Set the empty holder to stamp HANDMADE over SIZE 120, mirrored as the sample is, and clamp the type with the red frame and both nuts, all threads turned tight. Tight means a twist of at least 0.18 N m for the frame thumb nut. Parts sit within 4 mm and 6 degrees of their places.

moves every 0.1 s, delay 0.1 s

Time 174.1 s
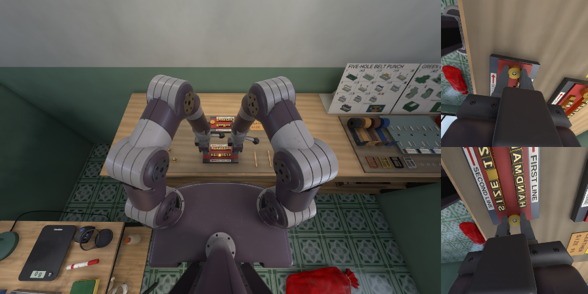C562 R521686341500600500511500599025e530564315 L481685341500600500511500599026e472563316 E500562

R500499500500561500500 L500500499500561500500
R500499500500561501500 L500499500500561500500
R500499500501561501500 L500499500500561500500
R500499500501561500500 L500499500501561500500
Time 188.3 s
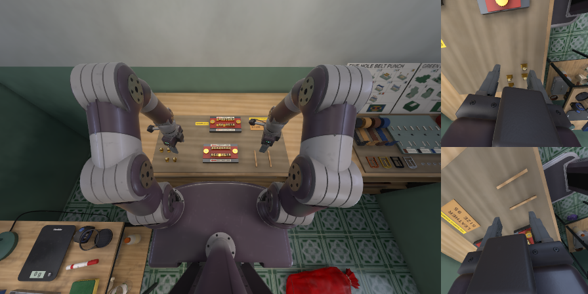C562 R554666339500600499470499405060e551548304 L447666339500600500470500405060e449548305 E500562

hold
hold
hold
hold
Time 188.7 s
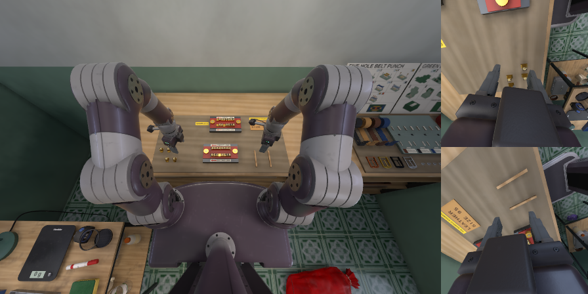C562 R554666339500600499470499405060e551548304 L447666339500600500470500405060e449548305 E500562

done
